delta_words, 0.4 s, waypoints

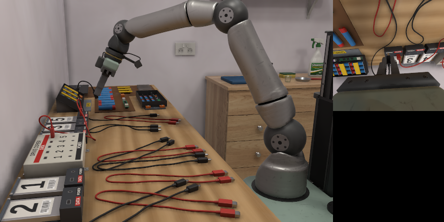R -235 232 1163, -43 90 -9, 20 0 -98, 11. Camera 335, 0 25 97, 100 0 0

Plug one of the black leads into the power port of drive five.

R left 39 down 21 near 10 tipnear 3 tipleft 15 close 11
